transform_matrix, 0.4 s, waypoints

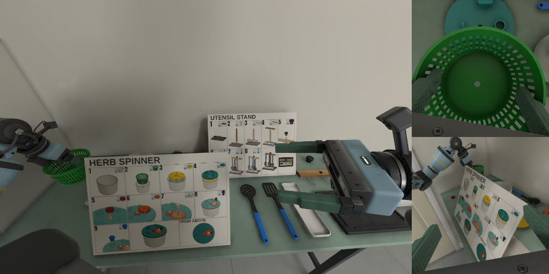R 426 -34 347, -2 96 -28, 100 3 5, 110. L 376 654 155, 36 8 -93, 20 -98 0, 99. Base. Head 21 34. Camera 198 33 546, 77 30 -56, 36 -93 0
right matrix: -0.056 0.998 -0.016 0.426 0.278 0.031 0.960 -0.034 0.959 0.049 -0.279 0.347; gripper: 0.110
left matrix: 0.913 0.199 0.355 0.376 0.184 -0.980 0.076 0.654 0.363 -0.004 -0.932 0.155; gripper: 0.099
base: 0.000 0.000 0.000
head: 0.373 0.596

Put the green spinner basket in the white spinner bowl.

right matrix: -0.056 0.998 -0.016 0.426 0.277 0.031 0.960 -0.034 0.959 0.049 -0.279 0.347
left matrix: 0.913 0.199 0.355 0.376 0.184 -0.980 0.076 0.653 0.363 -0.004 -0.932 0.155; gripper: 0.102
base: 0.000 0.003 -0.003
